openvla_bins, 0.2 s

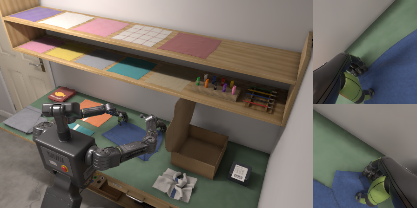R 17 216 2056, 1 81 58, 63 -46 62, 44, tips 14 17 125, 21 76 126, 4 77 125, -13 77 122, -28 79 109. L -268 150 2149, 3 81 58, -63 47 -62, 44, tips 15 -17 124, 21 -76 125, 4 -76 125, -13 -77 122, -28 -79 109. Base. Camera 1384, 0 -82 -58

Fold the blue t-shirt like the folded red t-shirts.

128 129 128 128 128 128 117 128 128 128 128 128 128 128 128 128 128 128 128 128 128 128 128 129 129 129 128 128 118 128 128 128 128 128 128 128 128 128 128 128 128 128 128 128 128 128 128
